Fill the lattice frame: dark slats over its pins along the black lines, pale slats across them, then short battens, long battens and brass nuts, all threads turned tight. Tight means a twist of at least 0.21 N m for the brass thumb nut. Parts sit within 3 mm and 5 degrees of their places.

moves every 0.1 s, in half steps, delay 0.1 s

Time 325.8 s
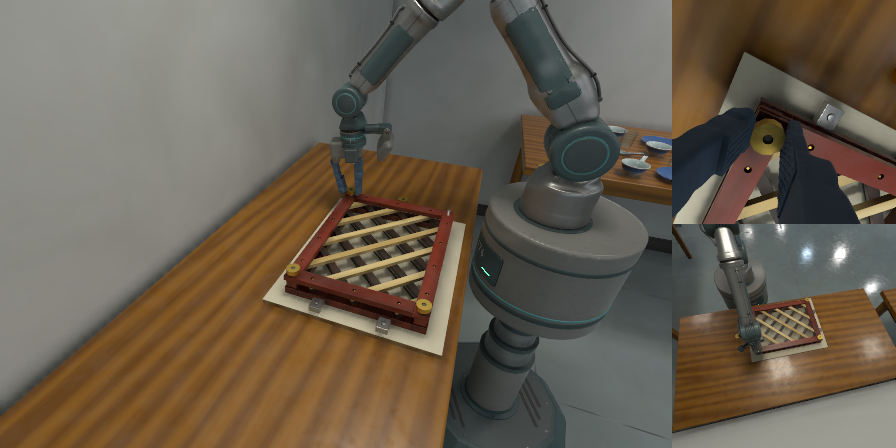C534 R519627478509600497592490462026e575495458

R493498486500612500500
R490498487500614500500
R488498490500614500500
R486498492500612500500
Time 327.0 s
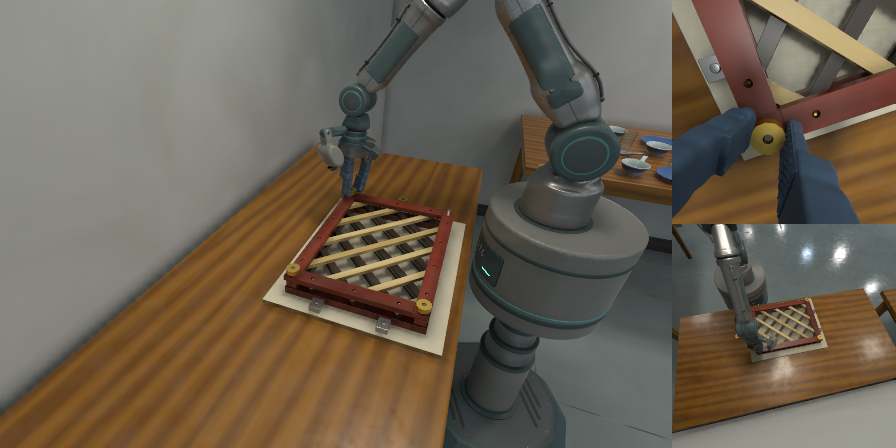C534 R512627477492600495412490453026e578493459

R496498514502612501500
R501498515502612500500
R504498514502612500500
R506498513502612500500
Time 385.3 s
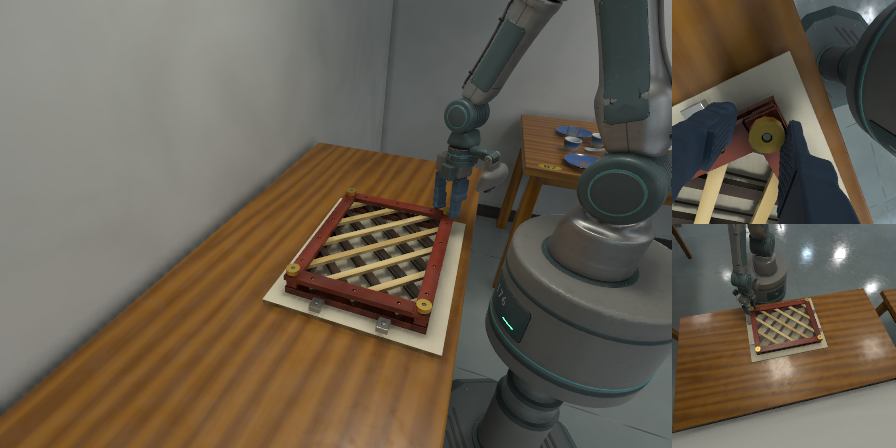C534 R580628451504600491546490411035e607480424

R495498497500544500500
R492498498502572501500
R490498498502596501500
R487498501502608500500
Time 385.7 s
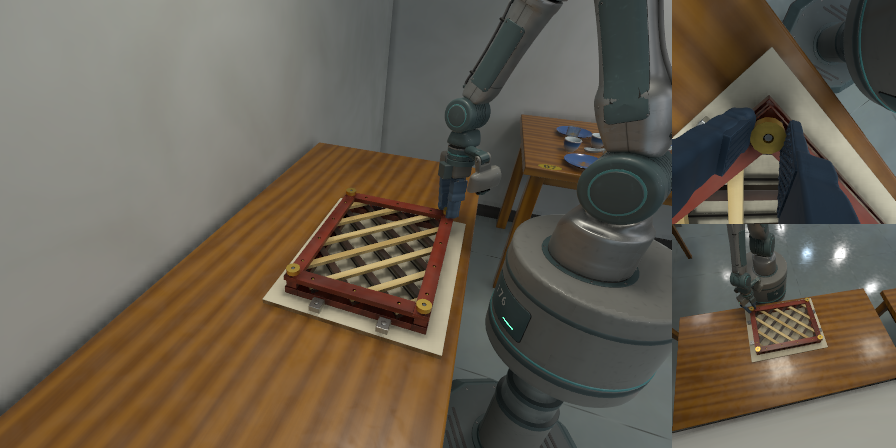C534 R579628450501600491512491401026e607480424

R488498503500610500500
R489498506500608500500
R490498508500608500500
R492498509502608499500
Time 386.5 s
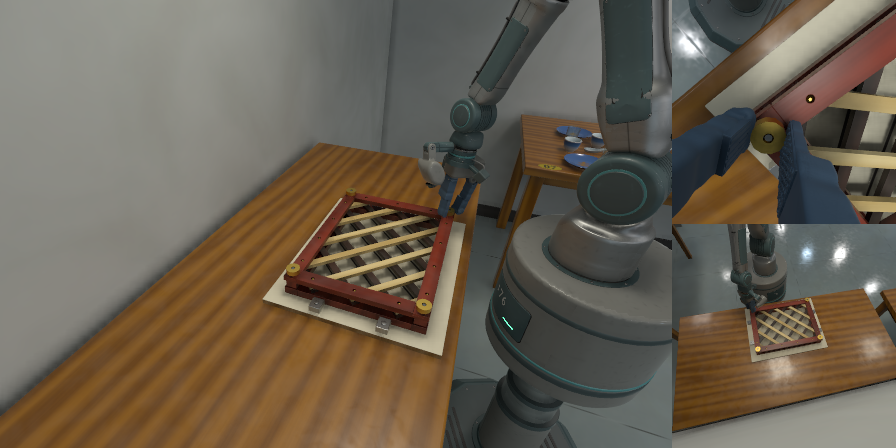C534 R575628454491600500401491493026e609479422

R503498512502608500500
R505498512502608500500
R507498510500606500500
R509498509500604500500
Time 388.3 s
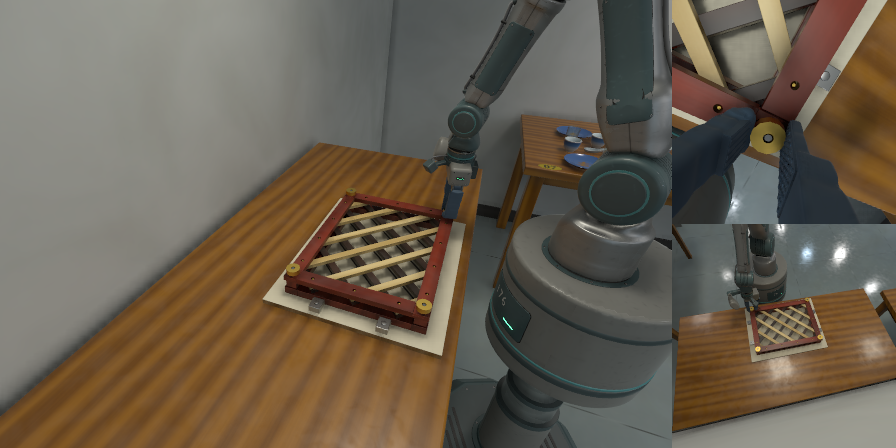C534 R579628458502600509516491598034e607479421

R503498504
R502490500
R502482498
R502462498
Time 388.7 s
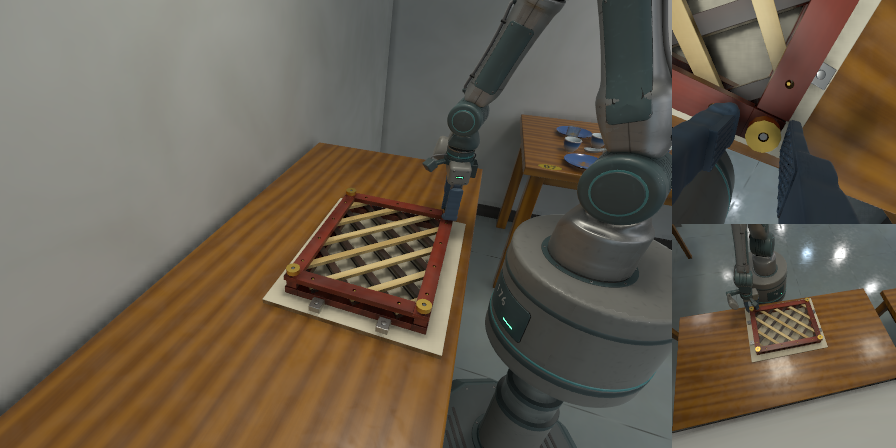C534 R579626458502600509517491598039e608479420

R502448500
R500436500
R502434498
R502434498
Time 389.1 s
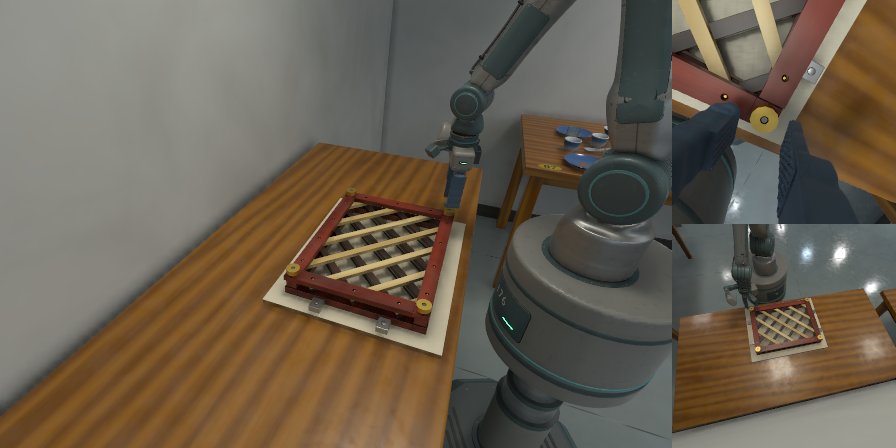C534 R579615458502600509517490598039e617475412

R502438498
R502454498
R502472498
R502486500
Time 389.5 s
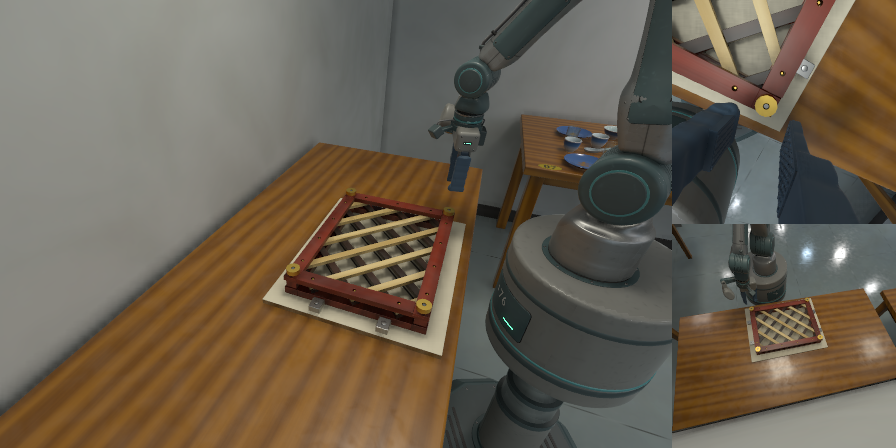C534 R579606458502600509517490598039e622474406

hold
R502498500
hold
hold
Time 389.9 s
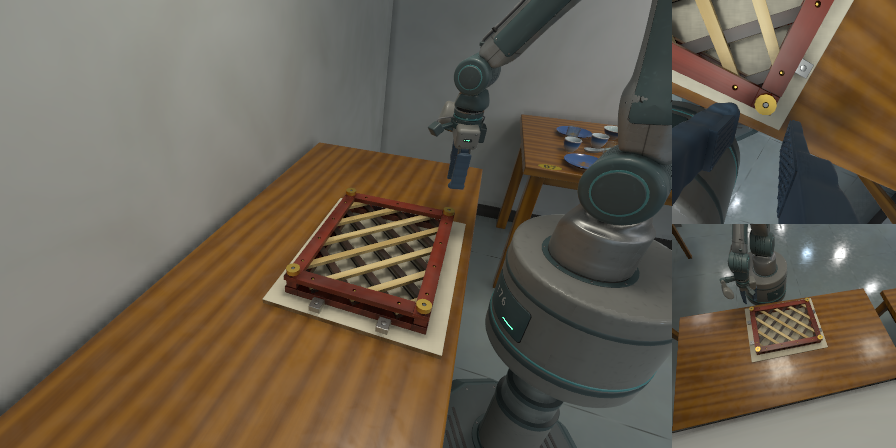C534 R579605458502600509517490598039e623473405

hold
hold
hold
hold
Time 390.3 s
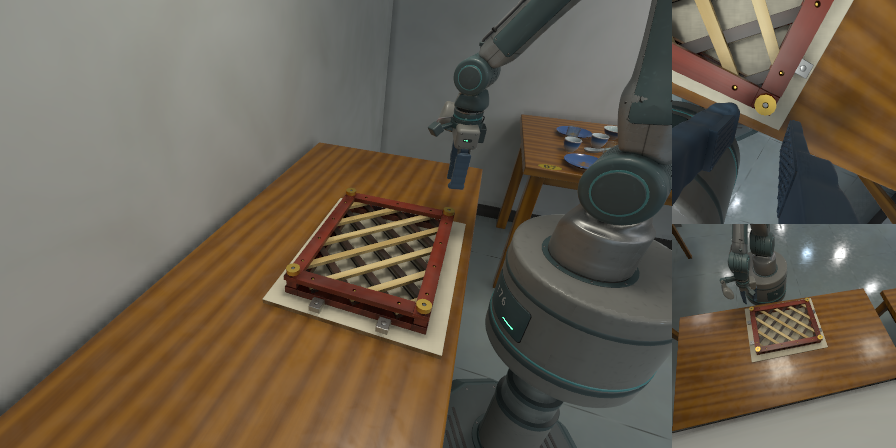C534 R579605458503600509517490598039e623474405

hold
hold
hold
hold
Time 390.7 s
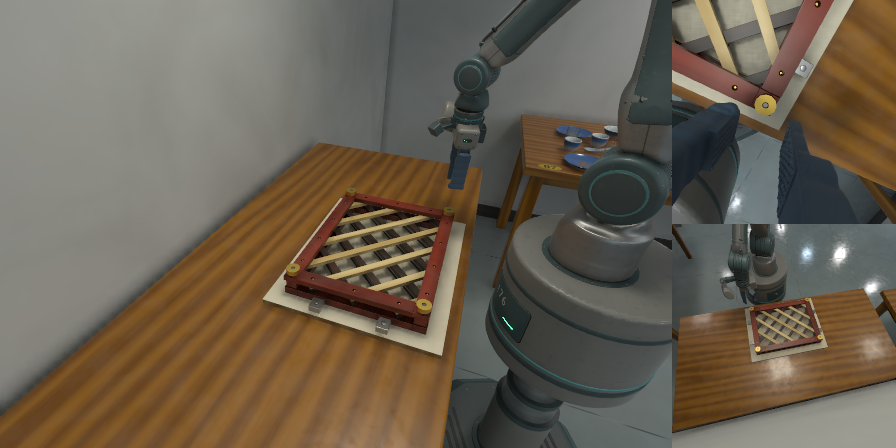C534 R579605458503600509517490598039e623474405

done
